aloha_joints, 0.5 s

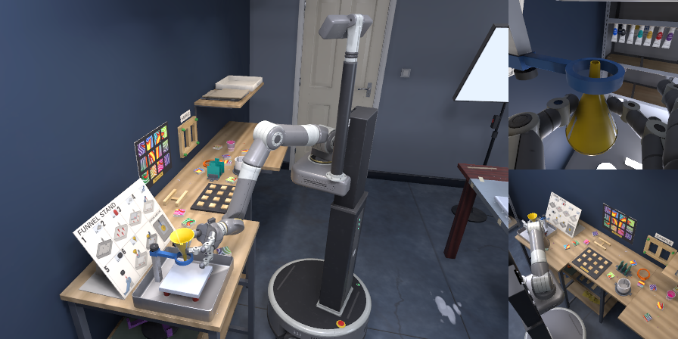R joints -72 69 -2 90 16 -97 -54, 268 794 184, 8 98 19, -100 8 1, 38, tips 0 -32 176, 30 95 176, 0 29 178, -30 95 176. Torso joints 815. Base. Camera -435 1513 951, 46 -78 -43, -86 -51 1
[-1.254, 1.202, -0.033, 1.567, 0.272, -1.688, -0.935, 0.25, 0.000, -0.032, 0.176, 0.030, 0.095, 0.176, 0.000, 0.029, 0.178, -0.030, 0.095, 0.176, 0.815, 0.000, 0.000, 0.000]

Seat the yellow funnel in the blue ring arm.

[-1.251, 1.258, -0.030, 1.526, 0.269, -1.684, -0.939, 0.15, 0.000, -0.023, 0.174, 0.030, 0.096, 0.176, 0.000, 0.015, 0.174, -0.030, 0.095, 0.176, 0.815, 0.000, 0.000, 0.001]
